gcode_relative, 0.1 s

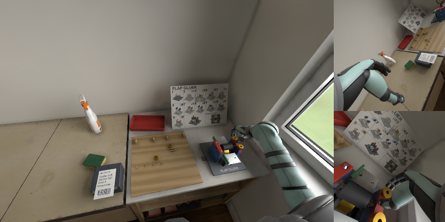R 370 -562 838, 0 0 -100, 93 -37 0, 32, tips 13 17 105, 18 62 106, 3 62 106. L 358 379 1119, 0 0 -100, -87 50 0, 64, tips 13 -1 104, 17 -78 106, 3 -77 105. Base. Head -22 36. Camera 126 -33 1399, 69 -30 -66, -37 -93 4

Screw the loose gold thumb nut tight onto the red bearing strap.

T1 G91 G1 X0.0 Y0.0 Z0.0 A-0.1 B0.2 C0.4 S21.7
